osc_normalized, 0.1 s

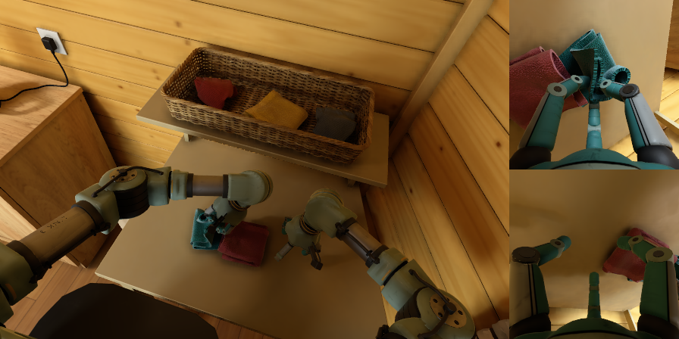R 503 -224 71, 0 17 -99, -3 98 17, 76, tips 0 -46 147, 39 23 146, -40 23 147. L 503 1 80, -4 41 -91, -22 89 41, 10, tips 0 10 148, 12 -7 148, -13 -7 149. Base. Camera 118 -174 874, 60 13 -79, 29 -95 7

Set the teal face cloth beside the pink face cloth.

[0.000, 0.000, 0.000, 0.000, 0.000, 0.000, -0.07, 0.000, 0.000, 0.000, 0.000, 0.000, 0.000, 0.000, 0.000, 0.000, 0.006, -0.019, -0.009, 0.009, -0.001, 0.002, 1.00, 0.000, 0.000, 0.000, 0.000, 0.000, 0.000, 0.000, 0.000, 0.000, 0.000, 0.000, 0.000]
